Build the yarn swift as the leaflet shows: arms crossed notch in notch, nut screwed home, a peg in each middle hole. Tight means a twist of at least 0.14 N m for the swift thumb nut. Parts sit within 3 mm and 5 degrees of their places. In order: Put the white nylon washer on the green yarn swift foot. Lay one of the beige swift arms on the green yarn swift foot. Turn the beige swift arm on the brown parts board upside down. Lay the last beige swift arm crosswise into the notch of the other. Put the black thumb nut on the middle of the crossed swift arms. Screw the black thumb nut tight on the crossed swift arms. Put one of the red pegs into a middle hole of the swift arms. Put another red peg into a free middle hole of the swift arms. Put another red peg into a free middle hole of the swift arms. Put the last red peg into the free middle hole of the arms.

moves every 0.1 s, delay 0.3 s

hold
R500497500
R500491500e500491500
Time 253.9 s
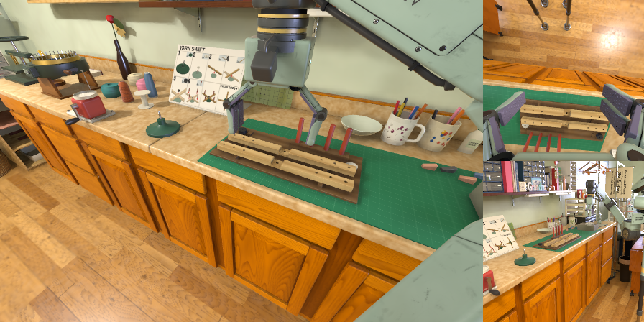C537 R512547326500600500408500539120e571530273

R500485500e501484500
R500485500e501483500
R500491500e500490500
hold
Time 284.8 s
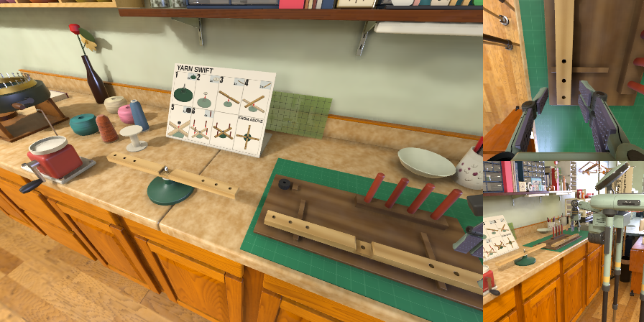C537 R605593291500600500538500593054e582553207

R500511500
R500517501
R499520501501501501500
R499519500
R500514500500500500500
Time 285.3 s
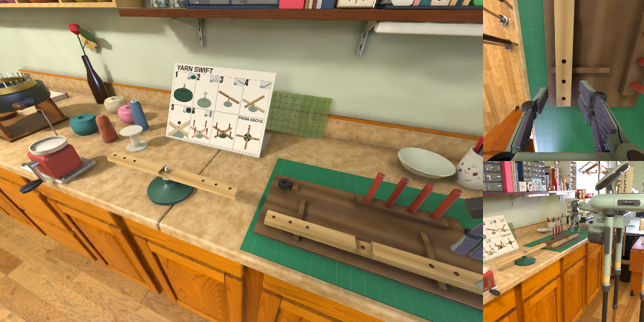C537 R606595291500600500538500593054e582554206

R500509500
R500504500
R500501500
hold
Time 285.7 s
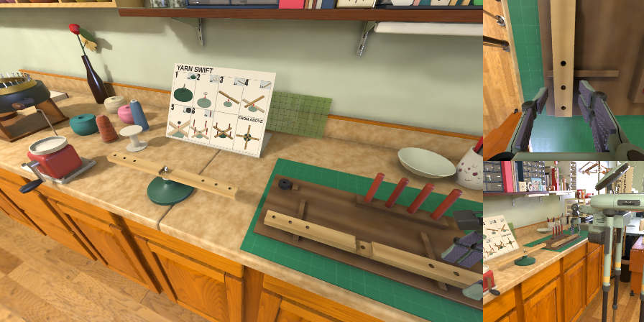C537 R605602291500600500539500592054e583558205

R500500500500500500476
hold
hold
hold
hold
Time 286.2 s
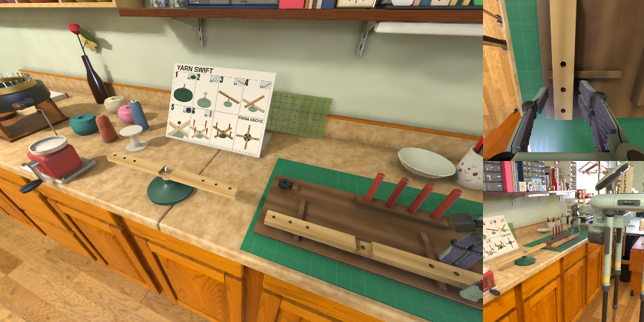C537 R605604291500600500538500592054e583558205

hold
hold
hold
R499495499500500500497
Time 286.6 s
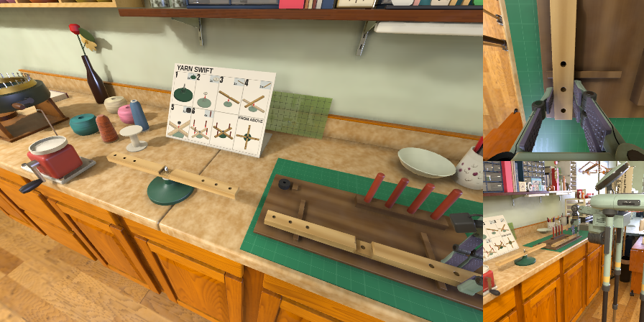C537 R605604291500600500538500592032e583558205

R498489497501501501500
R497480494503502507500
R496474493506503514500
R495470492508503520500e498503494
R494469492509503522500e495496493
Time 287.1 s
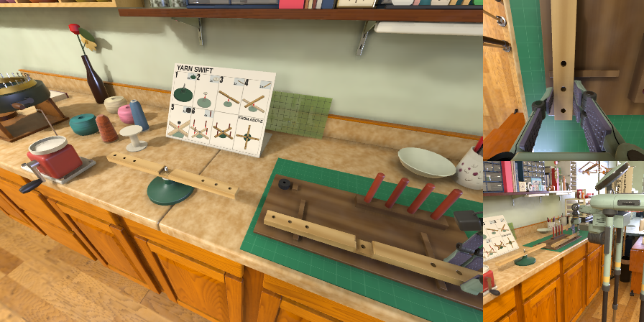C537 R605600290498600501539500592032e583558204

R492468492510503523500e496498494
R491469493511503522500e500508495
R490470494511503522500e502512496
R489471494511503522500e502513496
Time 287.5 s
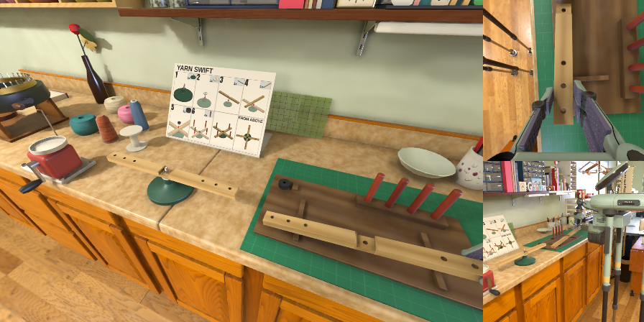C537 R602587287470594514544500590032e581558202

R487472495511503522500e501515494
R486471496511503522500
R486473498511502521500
R486476499510503520500
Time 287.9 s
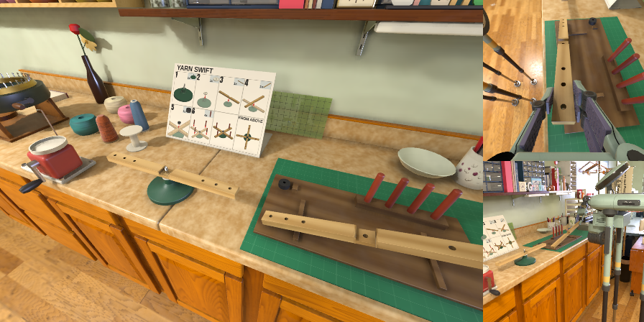C537 R597574284443576531548499588032e581561199

R490484499501507518500
R493490499491511517500e494494492
R496495500477517520500e490479492
R499498500465521523500
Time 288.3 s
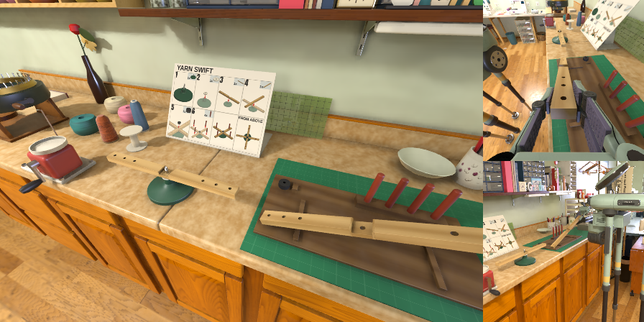C537 R591563283426551544552502585032e581569196

R500500500460523524500
R501500499460524524500
R501500499459524524500e492480500
R501500500459524523500e498493501
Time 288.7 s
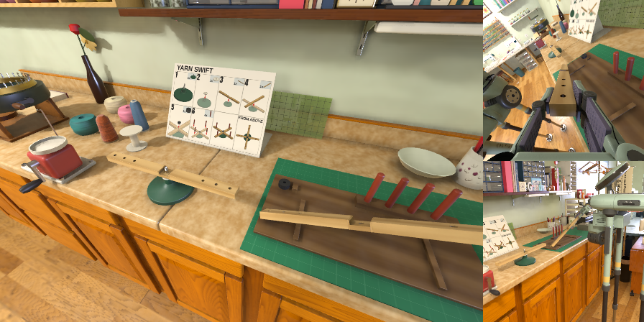C537 R590561283424545546564549558032e577561193

R501500500459523523500e499497501
R500500500459524524500e499497501
R500499500459524524500e499498500
R500500499459524524500e499498500
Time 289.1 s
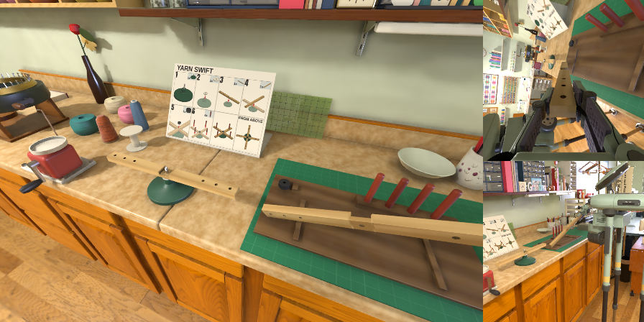C537 R591561283424545546547588492032e574553193

R500500499459524523500e501501500
R501500499458524523500e501502500
R501500499458522523500e500496503
R500501500459521522500e500494504
